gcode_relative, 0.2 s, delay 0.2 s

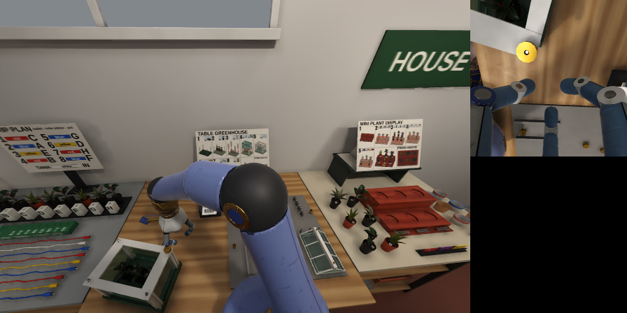R 358 325 215, 1 1 -100, 89 -45 0, 37, tips 0 -27 146, 23 11 145, -21 16 146. Base. Camera 28 143 804, 81 -8 -58, -9 -100 0

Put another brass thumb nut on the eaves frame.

G91 G1 X26.8 Y-40.0 Z-10.8 A-0.2 B0.1 C0.7 S38.9
